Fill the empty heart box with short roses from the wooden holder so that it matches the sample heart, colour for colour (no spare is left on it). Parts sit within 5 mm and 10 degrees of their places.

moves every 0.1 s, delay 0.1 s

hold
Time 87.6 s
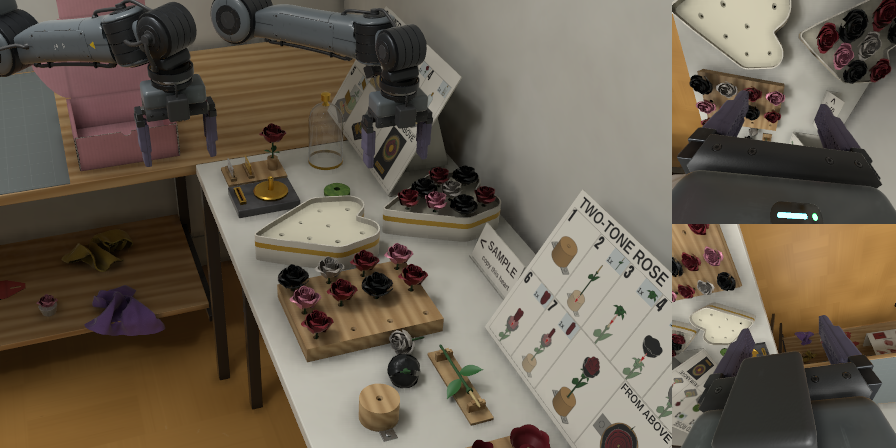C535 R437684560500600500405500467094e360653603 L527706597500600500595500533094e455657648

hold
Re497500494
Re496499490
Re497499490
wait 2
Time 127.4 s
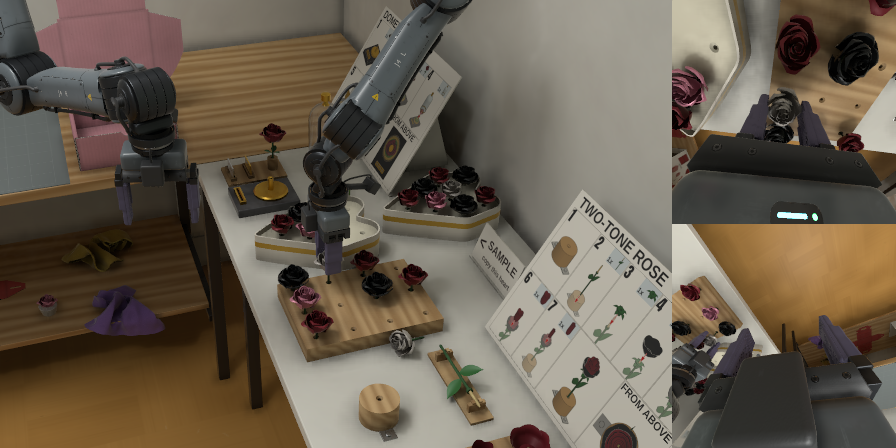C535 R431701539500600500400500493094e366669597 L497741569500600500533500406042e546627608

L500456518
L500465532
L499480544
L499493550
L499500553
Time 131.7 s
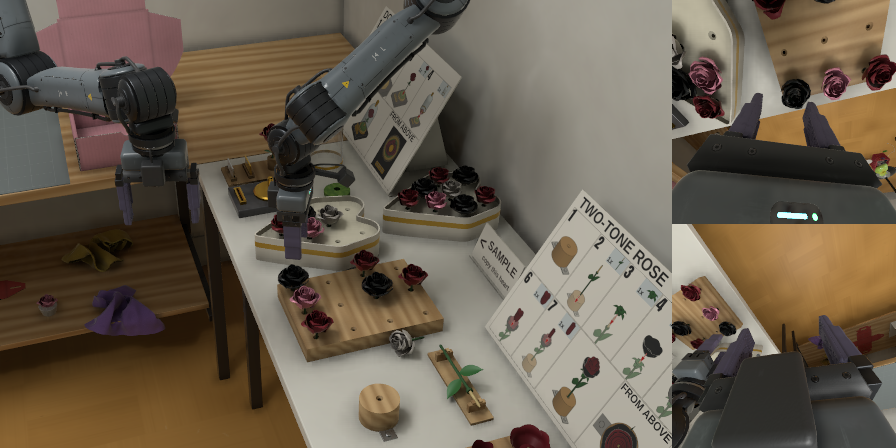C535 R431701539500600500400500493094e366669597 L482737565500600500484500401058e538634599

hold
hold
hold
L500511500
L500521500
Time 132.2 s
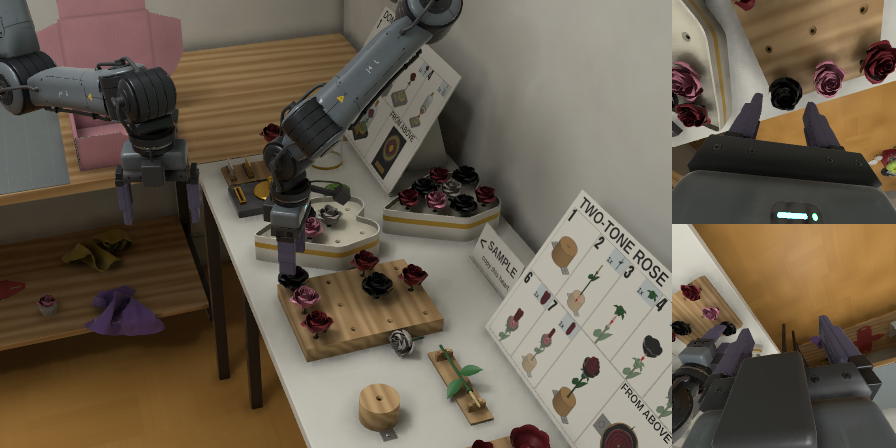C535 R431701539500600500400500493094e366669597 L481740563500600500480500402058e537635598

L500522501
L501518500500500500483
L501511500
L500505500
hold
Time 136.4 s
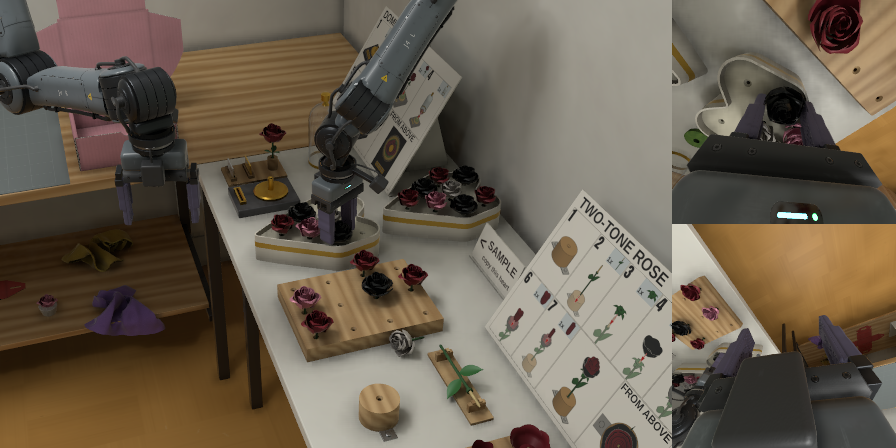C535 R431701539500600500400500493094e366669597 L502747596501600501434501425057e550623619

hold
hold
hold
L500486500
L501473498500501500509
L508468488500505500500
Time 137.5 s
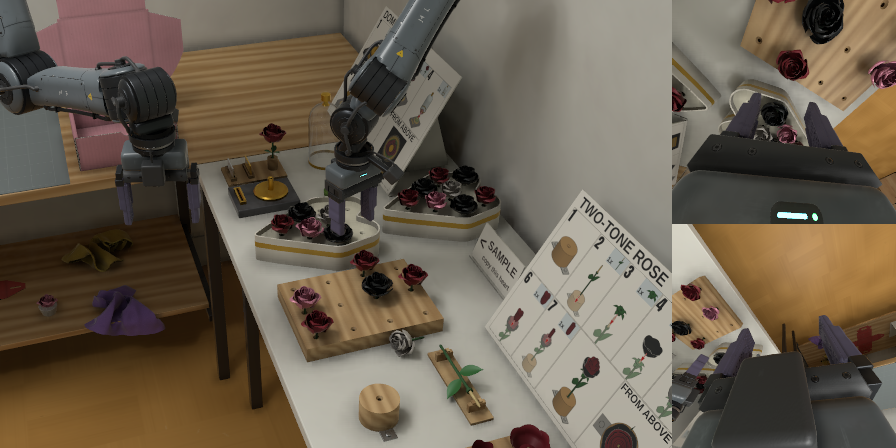C535 R431701539500600500400500493094e366669597 L511734579500600500421500439062e553615616

L507514486499505500500
hold
hold
hold
L500511500
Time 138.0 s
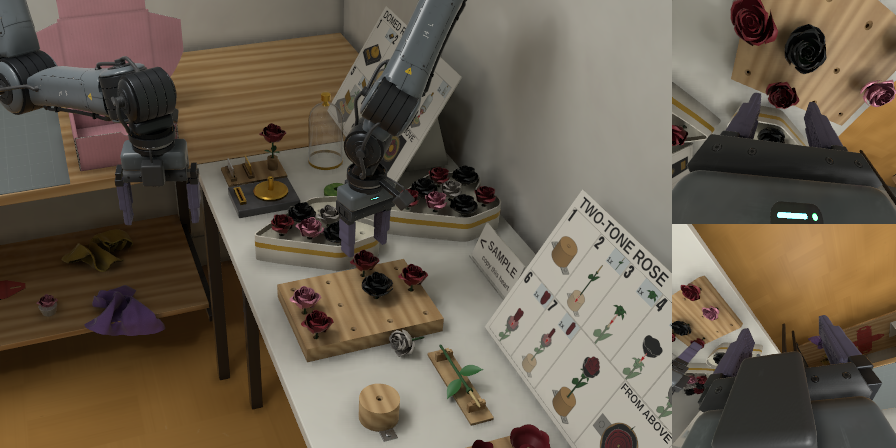C535 R431701539500600500400500493094e366669597 L513739574499600500417499444062e552618614

L500521500
L499522501
L500518500500500499472
L500511500
L500505500500500500500
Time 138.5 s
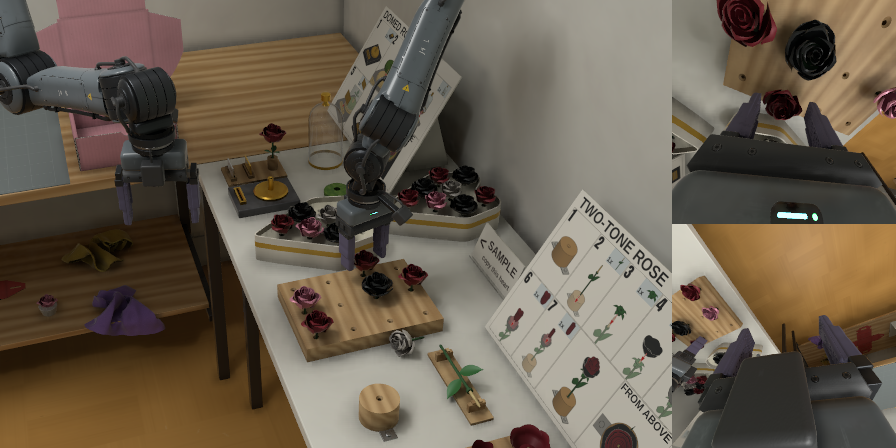C535 R431701539500600500400500493094e366669597 L513748574500600500417500444062e549624612

hold
hold
hold
hold
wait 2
L500487500
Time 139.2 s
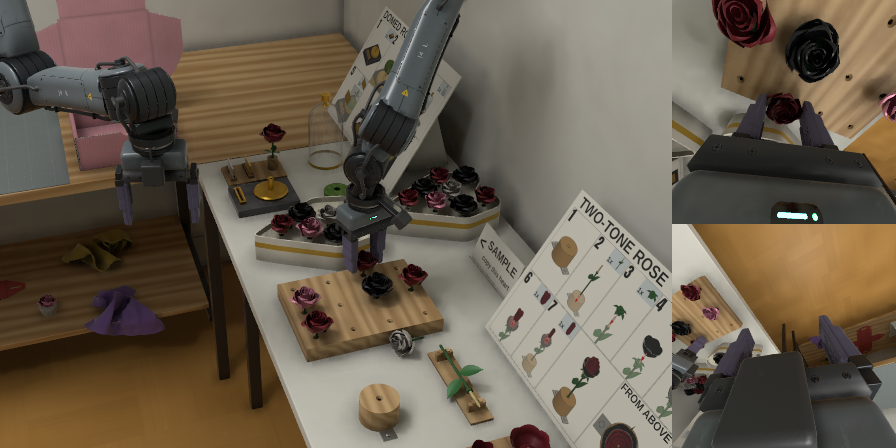C535 R431701539500600500400500493094e366669597 L513749574500600500417500444047e549624612

L500472500500501500500
L500459501500507500500
L498453505500514500500
L492456517501517500500
L487466530501518500500
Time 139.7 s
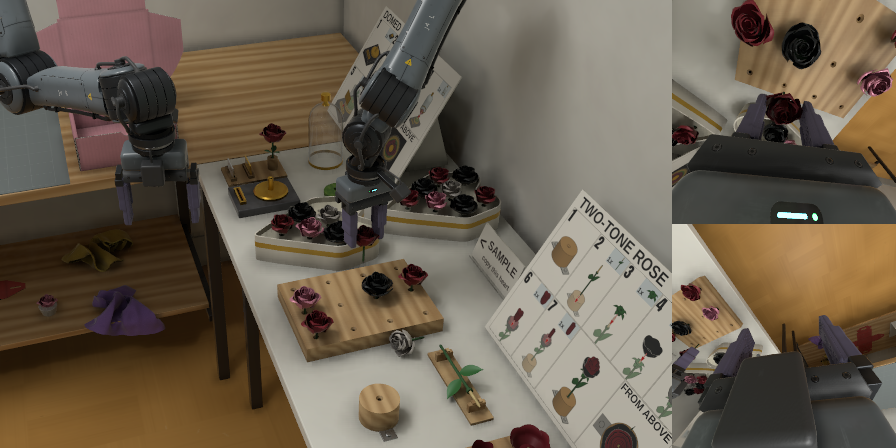C535 R431701539500600500400500493094e366669597 L513730576500600499410500456047e554611618

L482480540500518500500
L479492547500518500500
L478499549501518500500
L478501549501518501500
L478502548500518501500
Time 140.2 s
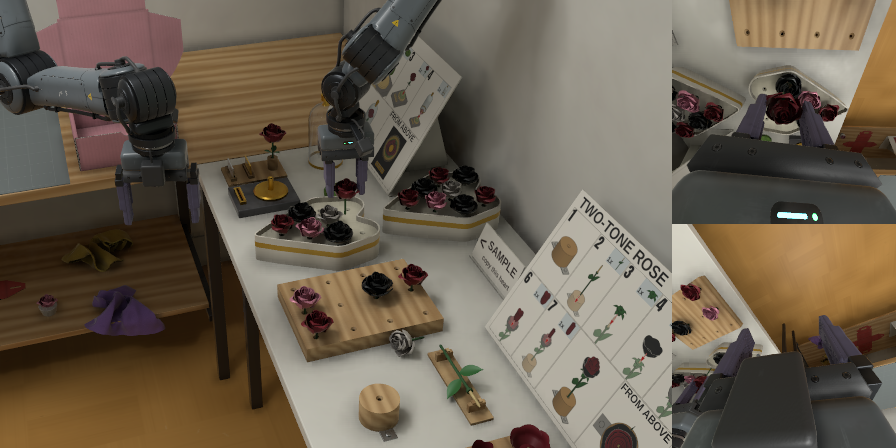C535 R431701539500600500400500493094e366669597 L502722599501600500401501489047e556605627

L479504547500518500500
L481507542500516500500
L485509534500513501500
L492506519500508501500
hold
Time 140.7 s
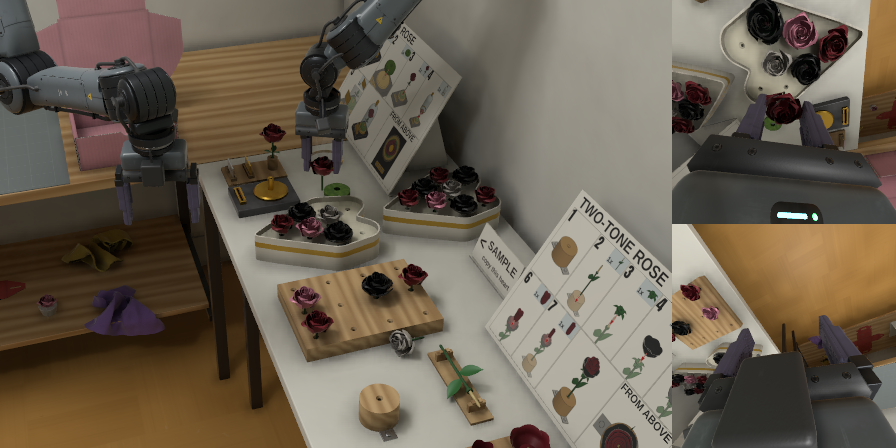C535 R431701539500600500400500493094e366669597 L493726622500600501402500518047e556607631

L500500500
hold
L500503500
L500515500e497512493
L500526500
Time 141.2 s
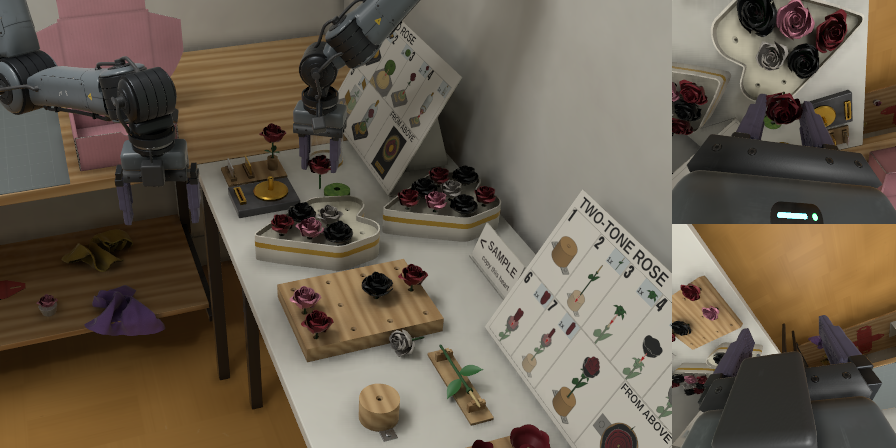C535 R431701539500600500400500493094e366669597 L493727622500600500402499519047e556609629

L499527499
L500523501
L500520501
L500519500
L500519499
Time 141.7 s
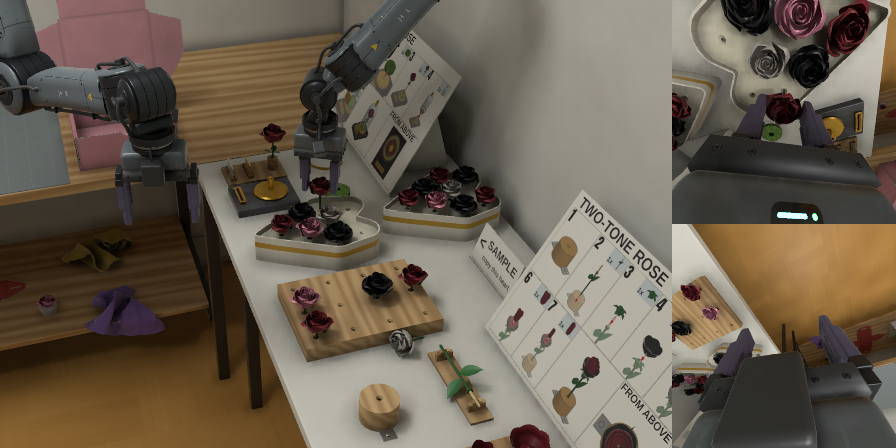C535 R431701539500600500400500493094e366669597 L492741622500600500402500519047e553619627

L500519500500500499510
L500512500500500499506
hold
hold
hold
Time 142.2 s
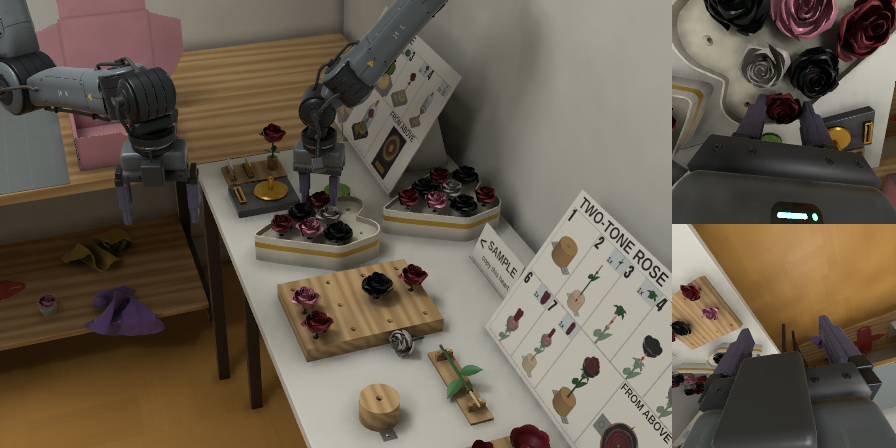C535 R431701539500600500400500493094e366669597 L492747622500600500402500519053e551623625

L500500500
hold
hold
L500486500
L501473498500501500509
L509468489500504500500
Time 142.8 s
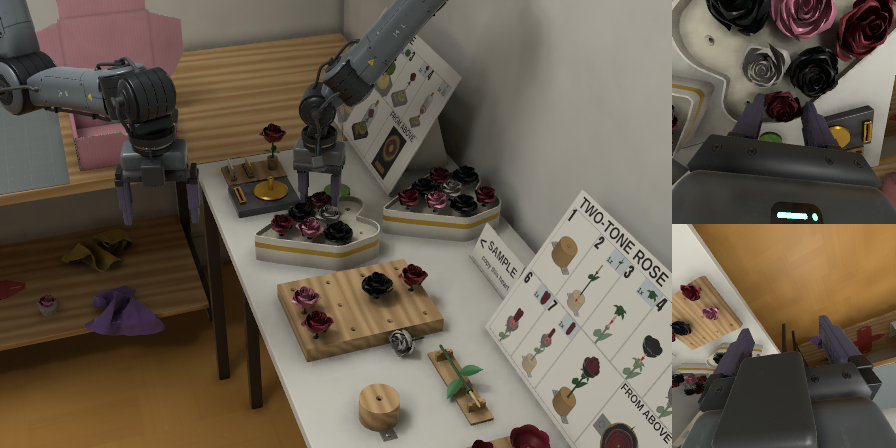C535 R431701539500600500400500493094e366669597 L492743622500600500402500519053e553619627

L517470478500508500500
L525482466500510500500
L529494460500510500500
L531500457500510500500
L532500457500510500500
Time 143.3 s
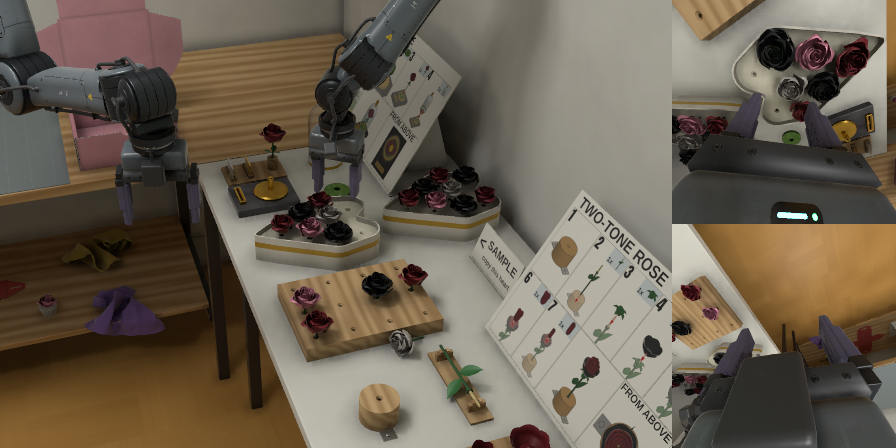C535 R431701539500600500400500493094e366669597 L504733606500600500406500535062e556608626

L532500457500510500500
L531500457500510500500
L531500457500510500500
L532501457500510500500
L532502457500510500500
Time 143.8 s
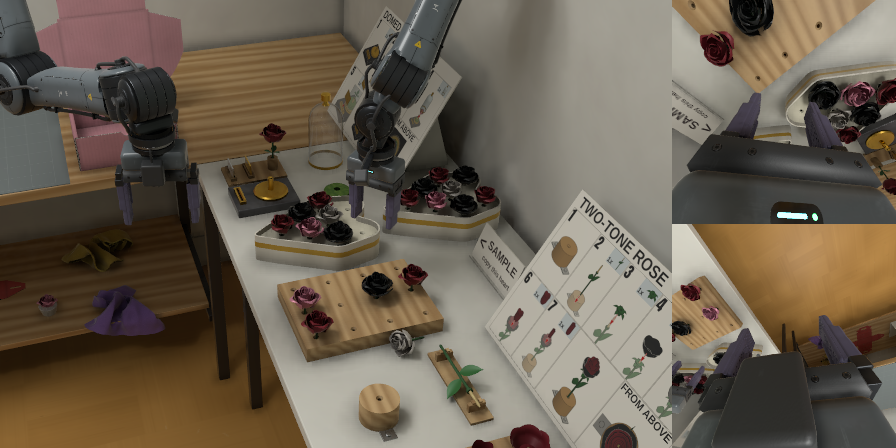C535 R431701539500600500400500493094e366669597 L522733582500600500415500552062e555608621

L530504458500510500500
L525512466500509500500e494511479
L517519476500507499500
L509513487500504499500
hold
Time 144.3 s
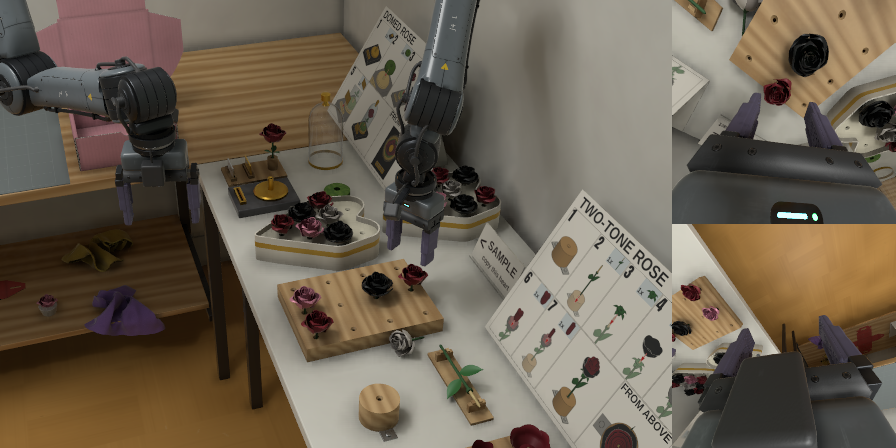C535 R431701539500600500400500493094e366669597 L535739564500600500424500565062e552614611

hold
hold
L500511500
L500521500
L499523501
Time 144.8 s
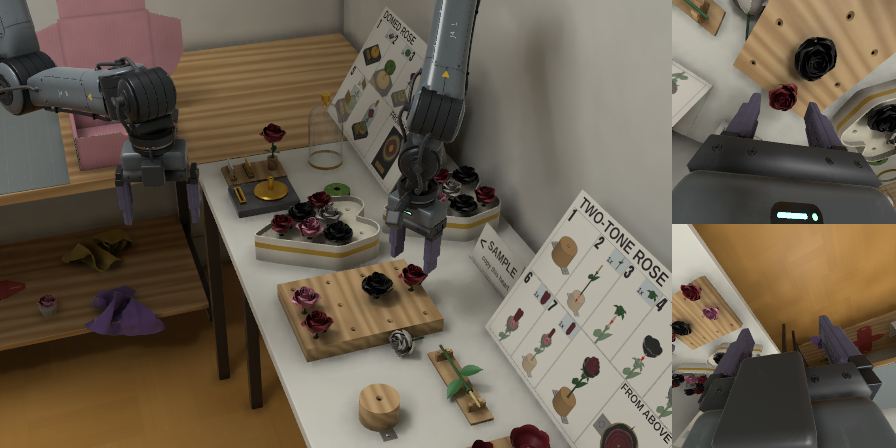C535 R431701539500600500400500493094e366669597 L535742564500600500425500566062e551617610

L500519501500500500472
L500511500
L500504499
hold
hold
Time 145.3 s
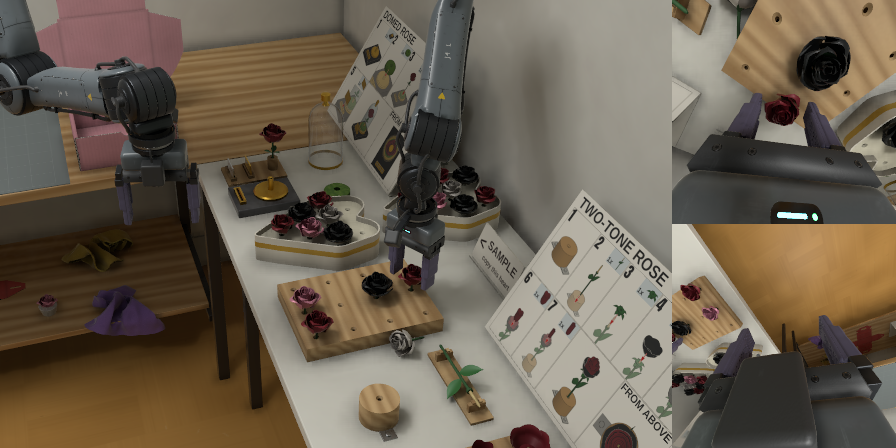C535 R431701539500600500400500493094e366669597 L535749564500600500425500566045e549621608

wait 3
L500500500500500500490
hold
hold
L500489500
L500476500
L500464501
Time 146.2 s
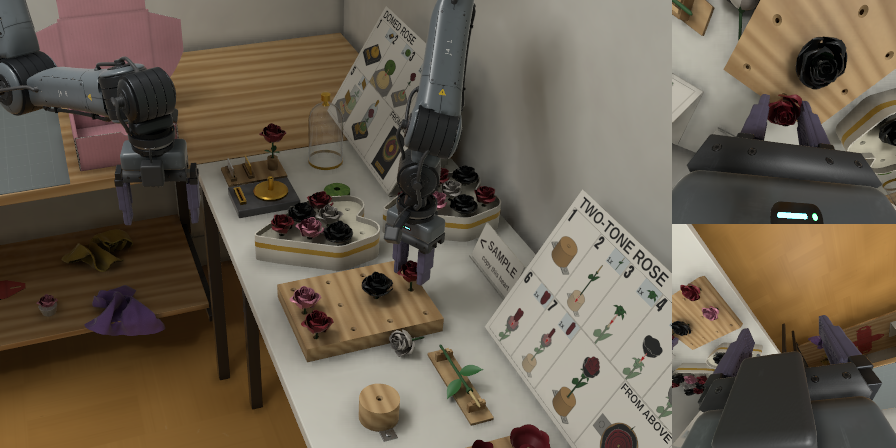C535 R431701539500600500400500493094e366669597 L535744564500600500425500566041e551617610

L499457503
L495457510
L489462519
L483476531
L479488538
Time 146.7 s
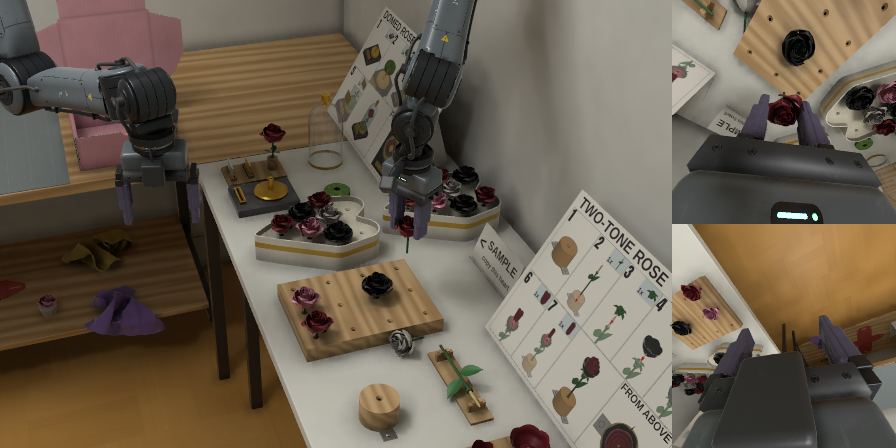C535 R431701539500600500400500493094e366669597 L531723572500600500425500566041e556604621

L477496542
L477499542
L477502543
L477505541
L480508536
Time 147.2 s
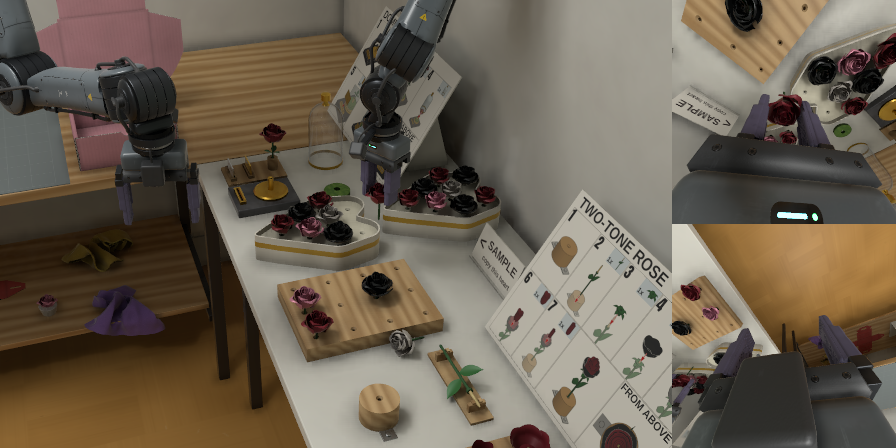C535 R431701539500600500400500493094e366669597 L518723595500600500425500566041e557599629

L484509529
L491506516
hold
hold
hold
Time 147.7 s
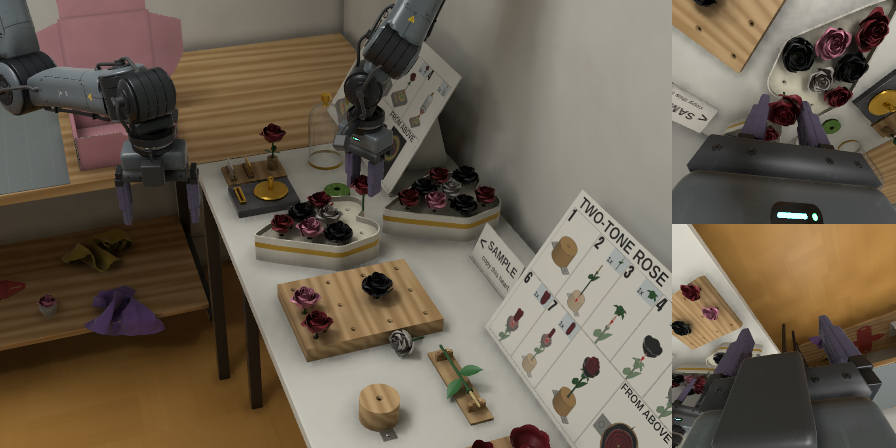C535 R431701539500600500400500493094e366669597 L514726603500600500425500566041e557599630

L500500500
hold
L500508500
L500521500500500499500
L499528501
L499525500
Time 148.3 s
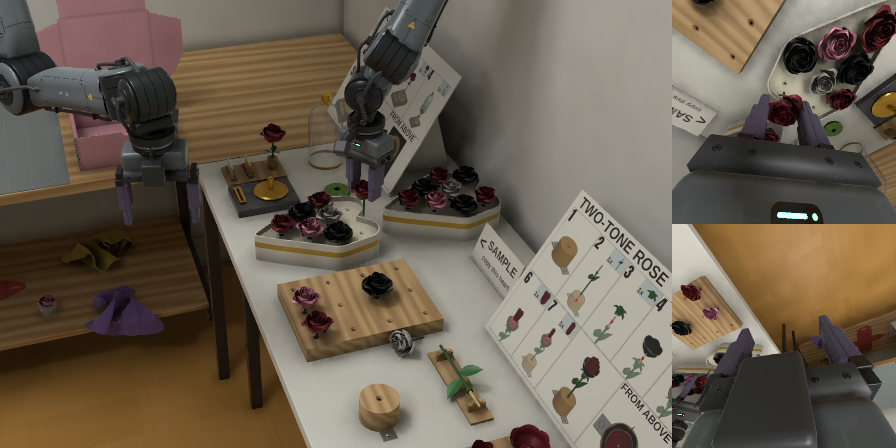C535 R431701539500600500400500493094e366669597 L514732603501600500425500566041e556605627

L500521500
L501519500
L500519500
L500520500e496513491
L500516500500500500510
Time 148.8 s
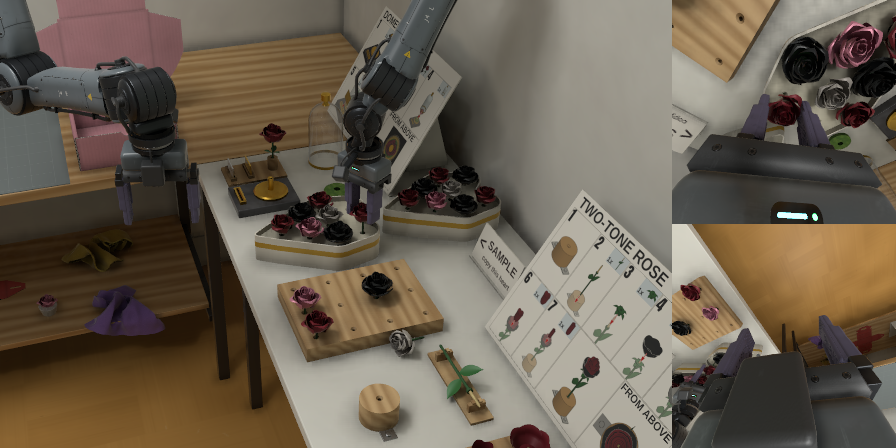C535 R431701539500600500400500493094e366669597 L514744603501600500425500566041e554613623

L500507500500500500506
hold
hold
hold
hold
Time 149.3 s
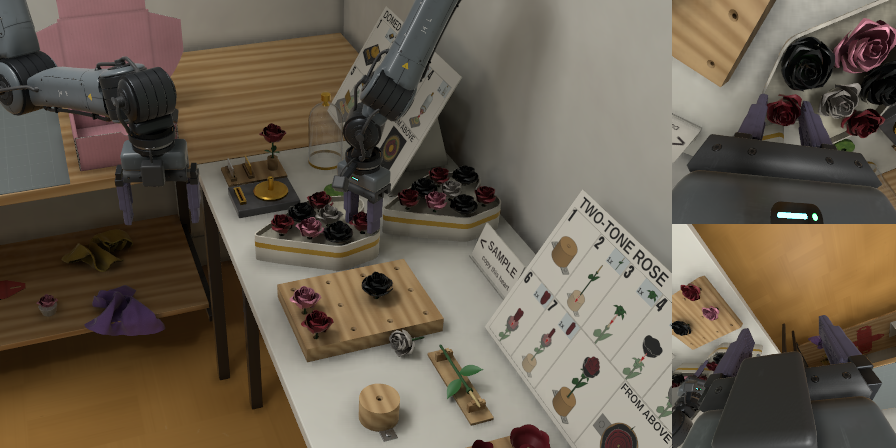C535 R431701539500600500400500493094e366669597 L514747603501600500425500566047e554615622

hold
hold
L500487500
L500475498500500500515
L503469488
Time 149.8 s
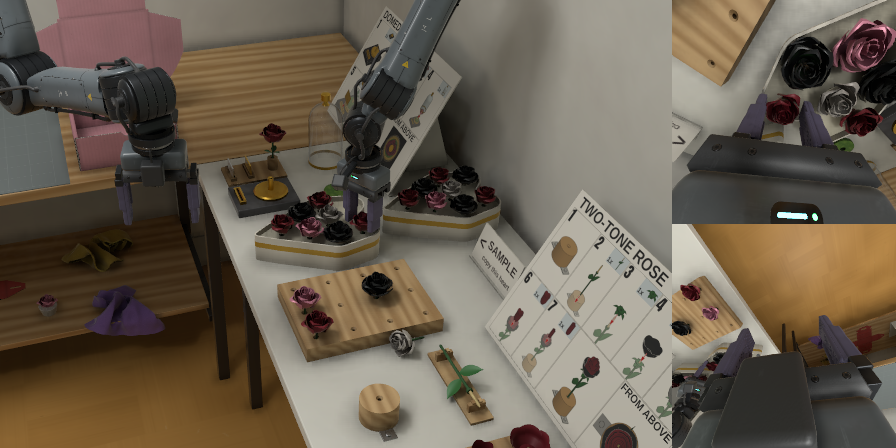C535 R431701539500600500400500493094e366669597 L513743603501600500425500566047e555611624

L503469475
L504481462
L506494453
L506500449
L506501449500500500500
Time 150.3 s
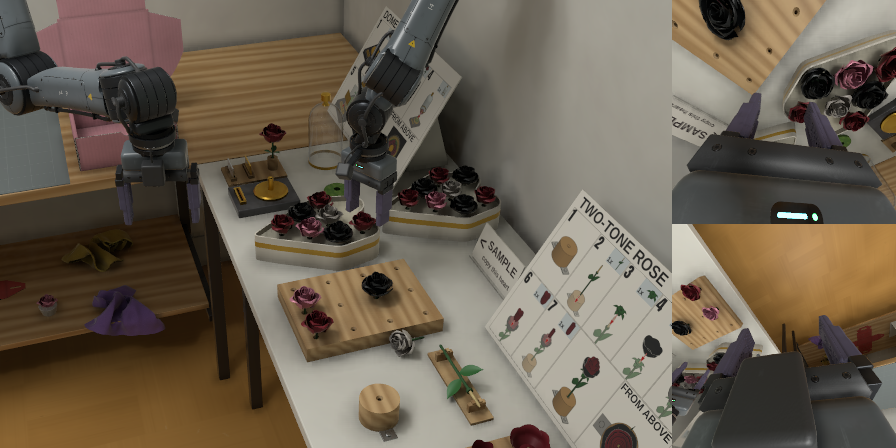C535 R431701539500600500400500493094e366669597 L516733585501600500425500566062e555610619

L506502450
L506505452
L505514461
L503520474e489514479
L501514487499500501500
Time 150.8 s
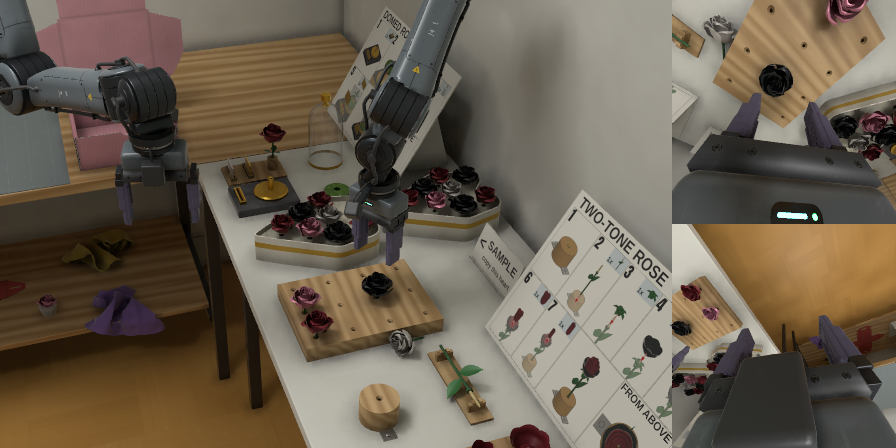C535 R431701539500600500400500493094e366669597 L519737560500600500424500566062e549619605

hold
hold
hold
L500511500
L500521500
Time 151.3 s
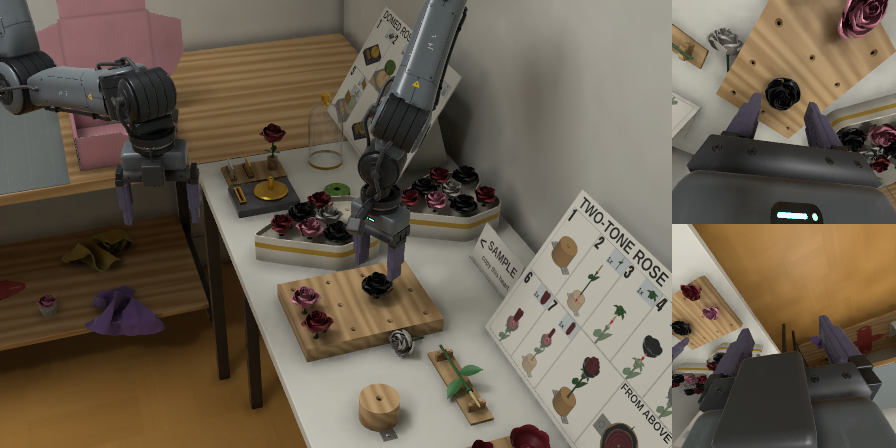C535 R431701539500600500400500493094e366669597 L519740558500600499424500565062e548620605

L499522501
L500518500500500499479
L501511500
L500505500500500500500
hold
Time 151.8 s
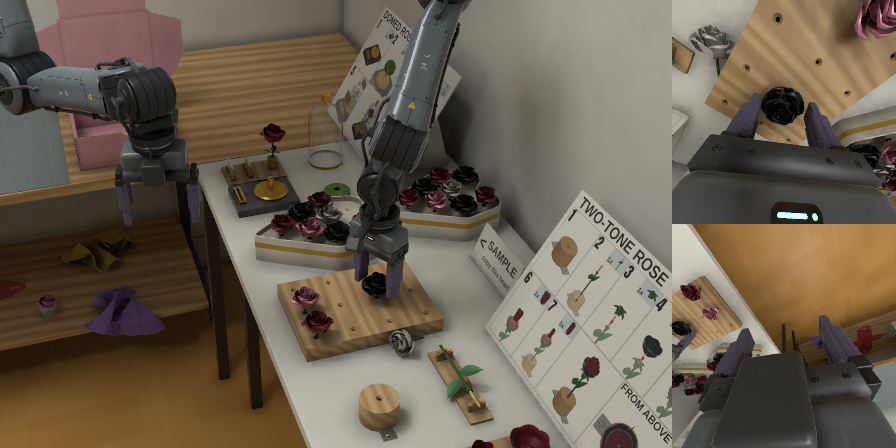C535 R431701539500600500400500493094e366669597 L519749558500600500425500566050e545625602

hold
hold
L500501500500500500492
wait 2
L500487500
L500471500
L500457502
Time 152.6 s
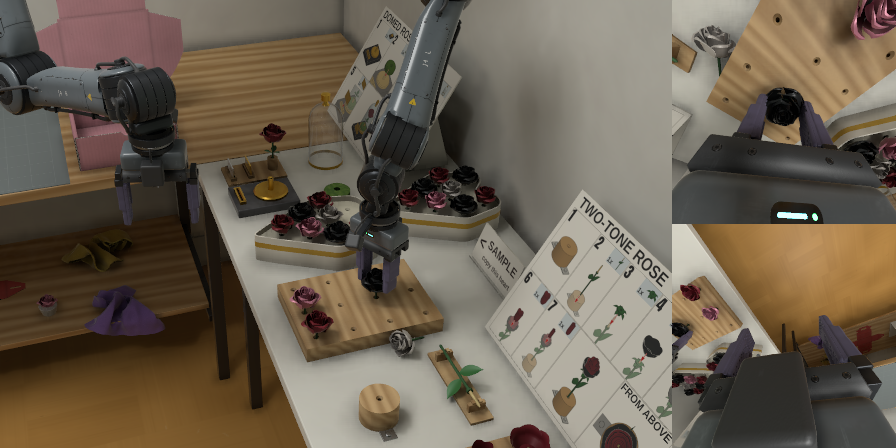C535 R431701539500600500400500493094e366669597 L519743558501600499425501566046e547621604

L499451506
L496456519
L493467534
L491482546
L490494552
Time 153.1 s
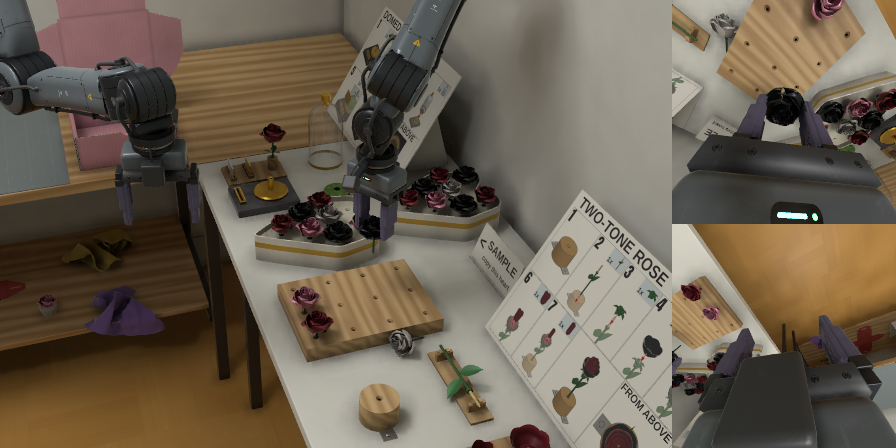C535 R431701539500600500400500493094e366669597 L516723572500600500425501566046e555608617

L489499554
L489500554
L490500554
L490500554
L490502553
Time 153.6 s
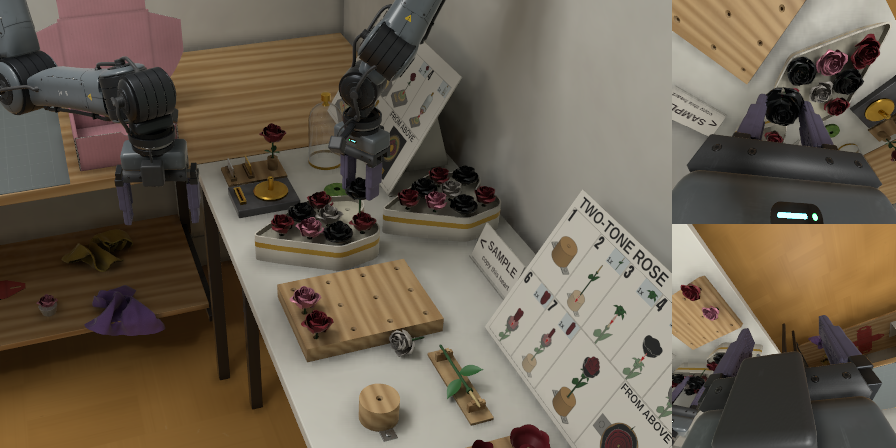C535 R431701539500600500400500493094e366669597 L511723602500600500425500566046e557599630

L490505552
L491507547
L493508538
L496506521
hold
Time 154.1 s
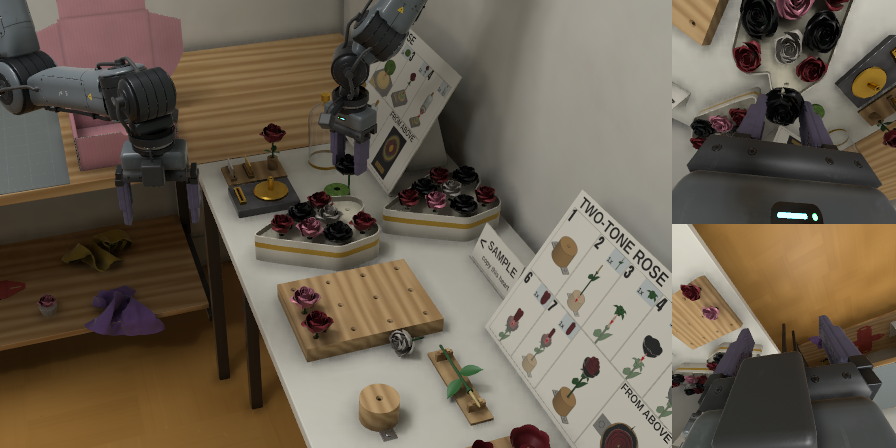C535 R431701539500600500400500493094e366669597 L507726624500600500425500566046e557597634

L500500500
hold
L500503500
L499515500500500499500
L499526500501500499500
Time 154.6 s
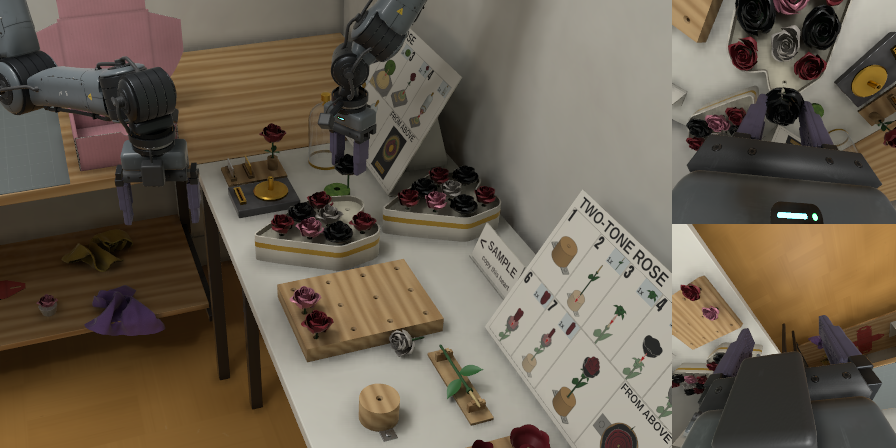C535 R431701539500600500400500493094e366669597 L507729624501600500425501566046e557600633

L498527500
L500523500
L501520500e496517491
L500519500
L500519499
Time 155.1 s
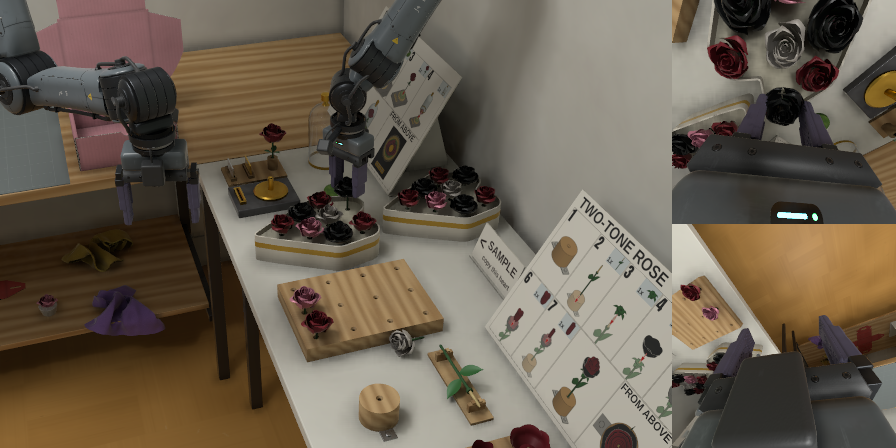C535 R431701539500600500400500493094e366669597 L506742623501600501425500566046e555611628

L500519500500500500510
L500512500500500500507
hold
hold
hold
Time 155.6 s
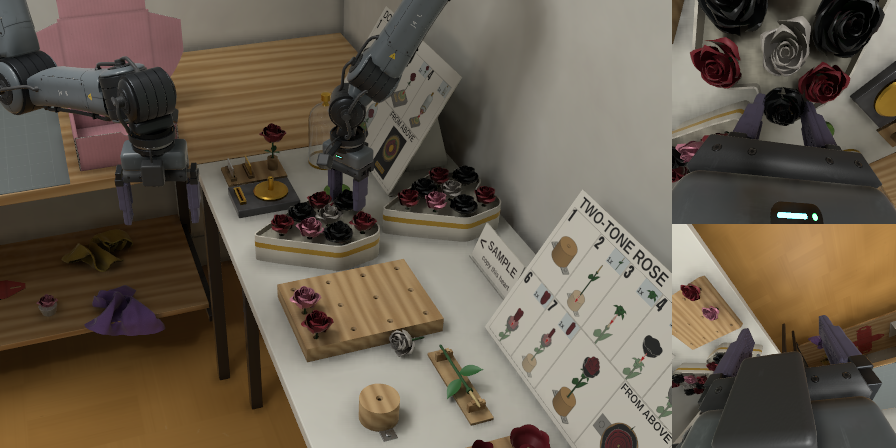C535 R431701539500600500400500493094e366669597 L506747623501600501425500566056e554615627

hold
hold
hold
L500489500
L500477500
L501467500
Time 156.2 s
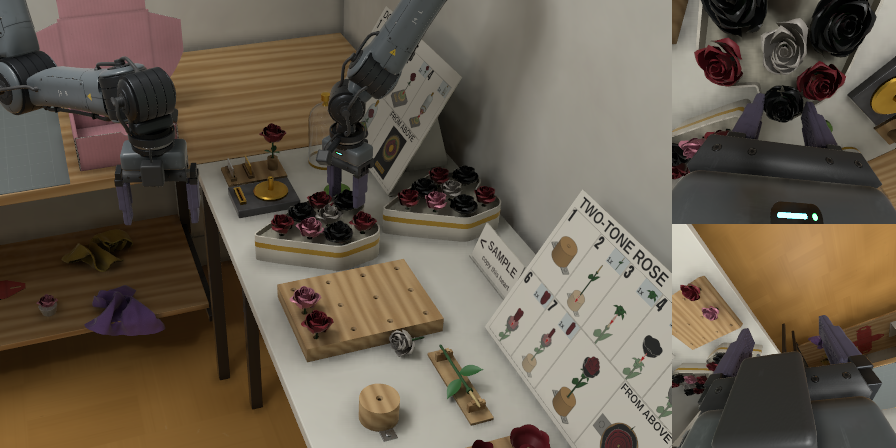C535 R431701539500600500400500493094e366669597 L506742624501600501425500566053e555611628

L500460499
L500457499
L500457500
L500463500
L500472500
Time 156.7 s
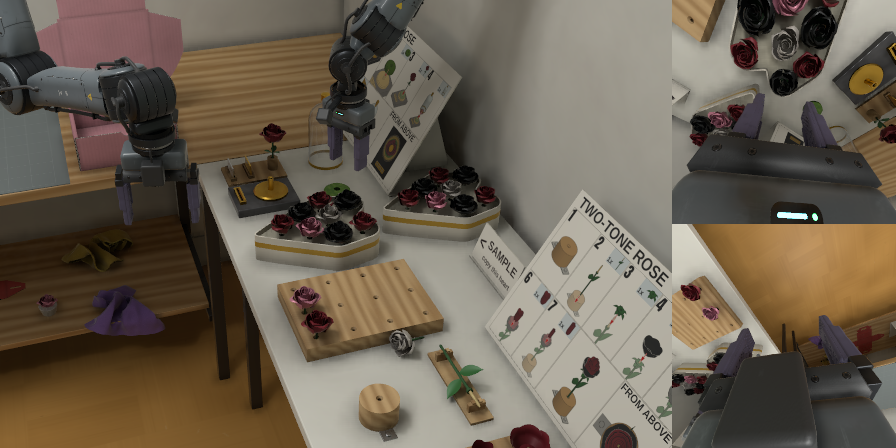C535 R431701539500600500400500493094e366669597 L506720624501600501425500566053e558592636

L500485500
L500495500
hold
hold
hold
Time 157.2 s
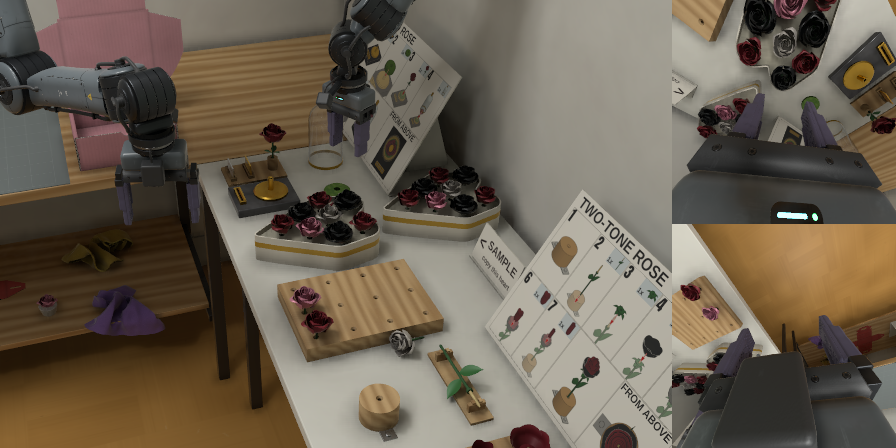C535 R431701539500600500400500493094e366669597 L506716624501600501425500566053e558589637

hold
hold
hold
hold
hold
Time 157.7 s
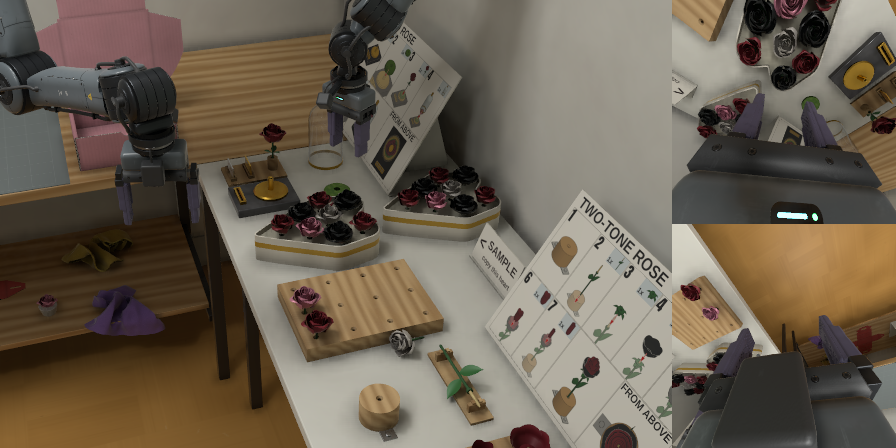C535 R431701539500600500400500493094e366669597 L506716624501600501425500566053e558589637

done
